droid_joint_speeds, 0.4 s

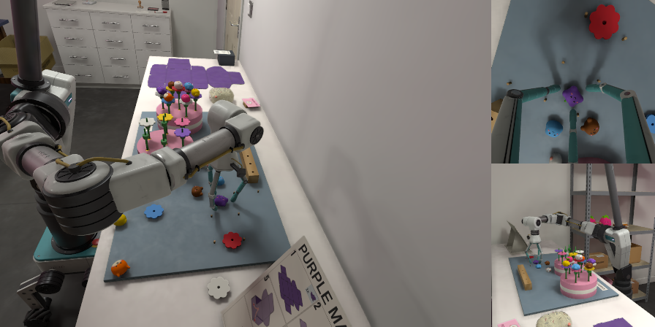R joints 126 54 -106 93 -78 91 40, 597 -255 29, 0 -1 -100, -100 3 0, 61, tips 0 -37 200, 32 19 199, -32 18 199. Torso joints 167. Base. Camera 505 -844 652, 20 76 -62, 98 -17 11

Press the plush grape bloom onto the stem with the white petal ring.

[0.00, 0.00, 0.00, 0.00, 0.00, 0.00, 0.00, 0.77, 0.000, 0.032, 0.000, -0.025, -0.015, 0.000, 0.026, -0.015, 0.000, 0.000, 0.000, 0.000, 0.000]
